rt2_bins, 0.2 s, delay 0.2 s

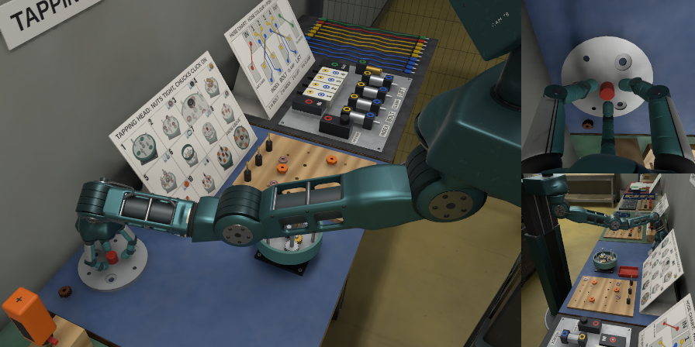R 635 310 19, 0 0 -100, -97 23 0, 38, tips 0 -27 153, 24 14 153, -24 14 153. Base. Camera -31 573 846, 47 -56 -68, -77 -64 -1

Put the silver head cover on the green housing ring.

0 128 128 128 128 128 128 191 128 129 128 127 127 128 129 127 128 128 128 128
